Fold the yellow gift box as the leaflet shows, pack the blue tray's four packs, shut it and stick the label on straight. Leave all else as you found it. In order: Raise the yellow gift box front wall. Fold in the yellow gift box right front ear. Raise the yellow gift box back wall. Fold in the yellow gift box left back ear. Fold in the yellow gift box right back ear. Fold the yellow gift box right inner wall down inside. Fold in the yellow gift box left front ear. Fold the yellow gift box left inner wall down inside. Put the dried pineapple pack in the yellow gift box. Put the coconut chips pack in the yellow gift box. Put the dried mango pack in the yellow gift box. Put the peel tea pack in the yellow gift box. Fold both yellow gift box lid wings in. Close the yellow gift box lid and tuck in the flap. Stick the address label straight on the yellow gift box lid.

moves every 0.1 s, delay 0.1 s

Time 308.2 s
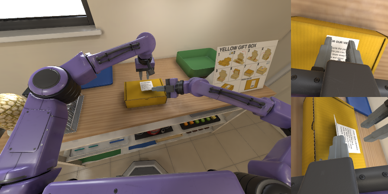C550 R506599349415540533491426566000e619571280 L494597371497598520599500514030e433551305 E497550

R500500500
R500500499 L501502500
R501500498500501500500 L505509500
R501500496 L508517501
L509521501
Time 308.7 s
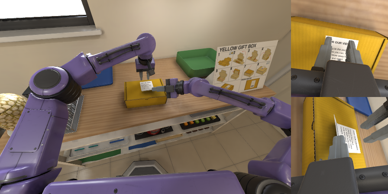C550 R506599349415540533491426566000e620571279 L495599371497598520599500515030e433552305 E497550

R501499498500501500500 L507520501
L504517501e501510503
R502498499 L501513500
R506495498 L501508500
R512491496500500500517
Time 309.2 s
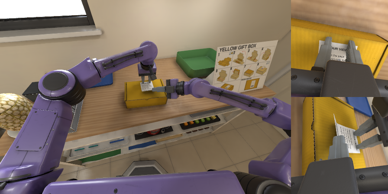C550 R507598348415540534492426566000e620571279 L497605371497598520599500515030e434555307 E497550

R523487492
R534484490499500500517
R546482495
R555480504499499499507 L498504503
R559478513 L499498502
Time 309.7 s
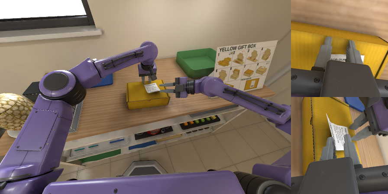C550 R521592347415540535492426566026e625572267 L497605371497598520599500515030e434555307 E497550

R558478519500499500504 L500493496
R553479521 L502492479
R544481518500500500500 L505495465e482487495
R528487511 L504504468e484495498
L502510481e491501500
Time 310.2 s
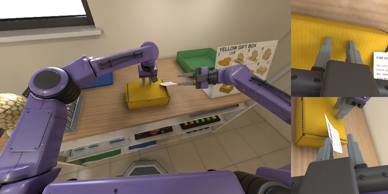C550 R541584353415540534491426566030e627572261 L498603363497598521599500514030e430551305 E497550

R504498503 L500511494
L500505499
L500497500
L501492494
L503491477
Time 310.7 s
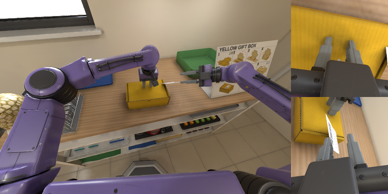C550 R542583354415540534491426566030e627572261 L499604361497598520599500515030e429551305 E497550

L505495464e489488495
L504505468e490494497
L502512482e494502500
L501511494e498503501
L500502499e500501501
